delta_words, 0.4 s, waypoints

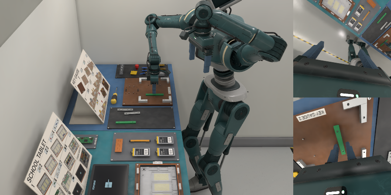R 42 1064 1779, 0 100 0, 0 0 -100, 24. L 202 588 1192, 0 100 0, -35 0 94, 110. Base. Camera 1109, 0 53 85, 100 0 0

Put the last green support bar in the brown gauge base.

R left 74 up 17 near 125 ccw 1 L right 0 B500500500
